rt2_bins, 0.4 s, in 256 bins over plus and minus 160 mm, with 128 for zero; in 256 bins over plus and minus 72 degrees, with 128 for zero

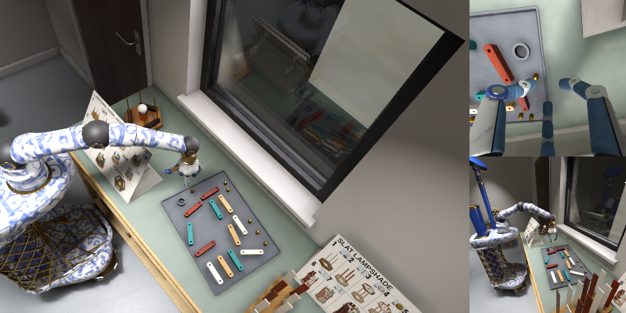R 553 -371 105, 0 1 -100, 71 70 1, 43, tips 0 -30 147, 26 15 146, -26 15 147. Base. Camera 55 -900 1423, 47 30 -83, 71 -69 15

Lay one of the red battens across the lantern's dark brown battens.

0 97 67 109 128 128 191 177 128 128 128 128 128 128 128 128 128 128 128 128
